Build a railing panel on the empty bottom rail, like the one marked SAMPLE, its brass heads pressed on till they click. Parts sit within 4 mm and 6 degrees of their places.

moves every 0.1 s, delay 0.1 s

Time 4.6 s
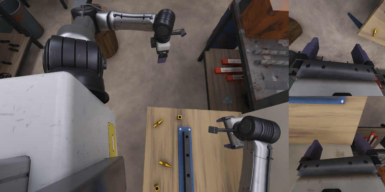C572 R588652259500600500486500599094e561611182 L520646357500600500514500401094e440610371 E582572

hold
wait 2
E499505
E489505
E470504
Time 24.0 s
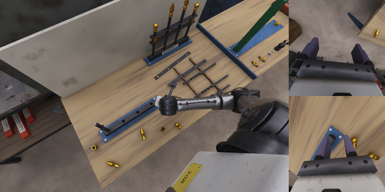C569 R529685320499589545597513477040e609637299 L394647181500600500571500571094e431611109 E455569

R543505539489514500500
R543504538489514500500e524469512
R543504537490514501500e522470510
R543504537490514502500e520470510
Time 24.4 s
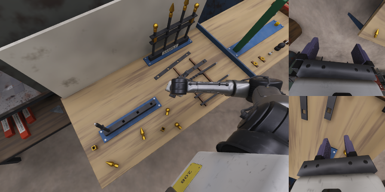C569 R549687338507596528589507454040e622620306 L394647181500600500571500571094e431611109 E455569

R544503537490514502500e517470510
R544502537490514503500e515471509
R544502535490513504500e513473507
R544502534490513505500
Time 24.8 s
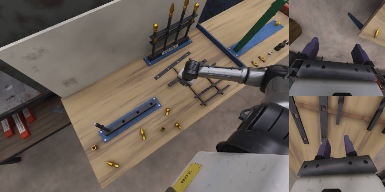C569 R567688353507599512577503437040e628608310 L394647181500600500571500571094e431611109 E455569

R543501533490513507500
R541501531490512508500
R539501528490511509500
R537501525490511511500e500504498
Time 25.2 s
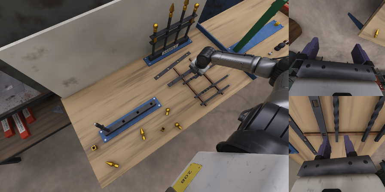C569 R583689365498600499566500425040e630603312 L394647181500600500571500571094e431611109 E455569

R534502522490510512500
R529504518491508512500
R522505514494505509500
R515507509497502506500
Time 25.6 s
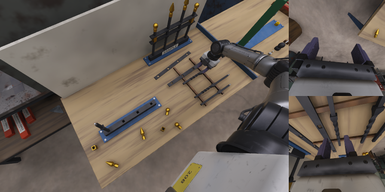C569 R597690374479597486556500417040e628607312 L394647181500600500571500571094e431611109 E455569

R508505505
R503502501499500500500
hold
R500500500
